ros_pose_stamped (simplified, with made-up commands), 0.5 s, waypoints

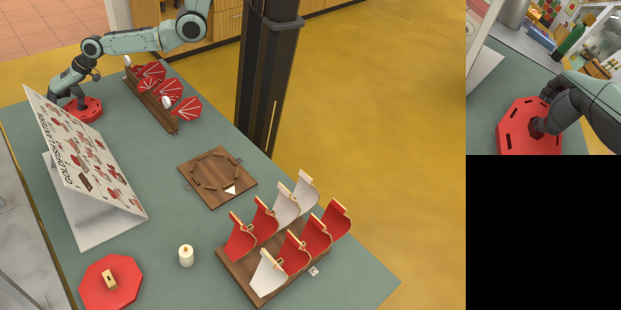R 607 -113 789, 8 0 -100, 100 -1 8, 42, tips 19 25 148, 31 86 150, 8 86 149, -13 48 77. Base. Camera 440 966 1584, -29 -62 -73, -93 37 6
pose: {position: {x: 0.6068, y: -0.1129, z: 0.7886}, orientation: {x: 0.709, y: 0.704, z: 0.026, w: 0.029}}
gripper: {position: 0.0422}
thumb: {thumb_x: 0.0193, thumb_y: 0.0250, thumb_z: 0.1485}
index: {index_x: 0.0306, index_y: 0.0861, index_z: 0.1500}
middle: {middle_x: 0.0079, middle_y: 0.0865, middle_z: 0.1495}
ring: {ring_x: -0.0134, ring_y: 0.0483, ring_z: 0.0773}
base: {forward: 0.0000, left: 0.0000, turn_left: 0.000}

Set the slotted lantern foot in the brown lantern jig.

pose: {position: {x: 0.5964, y: -0.0995, z: 0.8135}, orientation: {x: 0.711, y: 0.703, z: 0.020, w: 0.019}}
gripper: {position: 0.0265}
thumb: {thumb_x: 0.0205, thumb_y: 0.0427, thumb_z: 0.1444}
index: {index_x: 0.0296, index_y: 0.0760, index_z: 0.1479}
middle: {middle_x: 0.0080, middle_y: 0.0774, middle_z: 0.1474}
ring: {ring_x: -0.0133, ring_y: 0.0488, ring_z: 0.0712}
